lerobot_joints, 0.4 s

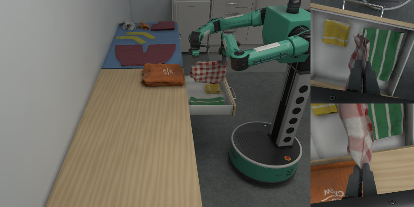R joints 72 28 -74 89 72 -100 65, 632 -137 995, -1 -6 -100, 13 99 -6, 4. L joints 79 6 -91 106 -102 87 -86, 420 -115 994, 0 -7 -100, 11 99 -7, 4. Torso joints 715. Base. Camera 1076 1651 1896, -7 -82 -57, -99 10 -3
{"right_j1.pos": 71.9, "right_j2.pos": 28.3, "right_j3.pos": -73.9, "right_j4.pos": 89.0, "right_j5.pos": 72.2, "right_j6.pos": -100.1, "right_j7.pos": 64.5, "right_grip.pos": 3, "left_j1.pos": 79.0, "left_j2.pos": 5.6, "left_j3.pos": -90.6, "left_j4.pos": 106.0, "left_j5.pos": -101.8, "left_j6.pos": 87.1, "left_j7.pos": -86.3, "left_grip.pos": 4, "t1.pos": 714.9, "forward.pos": 0.0, "left.pos": 0.0, "turn_left.pos": 0.0}

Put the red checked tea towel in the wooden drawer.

{"right_j1.pos": 71.2, "right_j2.pos": 29.5, "right_j3.pos": -73.9, "right_j4.pos": 89.5, "right_j5.pos": 71.8, "right_j6.pos": -99.5, "right_j7.pos": 63.9, "right_grip.pos": 0, "left_j1.pos": 78.5, "left_j2.pos": 4.2, "left_j3.pos": -91.1, "left_j4.pos": 104.8, "left_j5.pos": -102.4, "left_j6.pos": 86.7, "left_j7.pos": -85.9, "left_grip.pos": 0, "t1.pos": 714.9, "forward.pos": -0.1, "left.pos": -0.2, "turn_left.pos": 0.0}
